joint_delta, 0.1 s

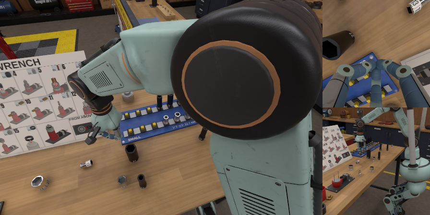R joints -33 16 99 -7 57 10, 387 255 70, -2 -1 -100, 89 46 -2, 1, tips 0 -9 147, 7 4 148, -7 4 147. Torso joints 179. Base. Camera 52 185 565, 62 -21 -75, -32 -95 0

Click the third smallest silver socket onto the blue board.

R488506496500497525534t500483499i516510499m484509499 B500500500
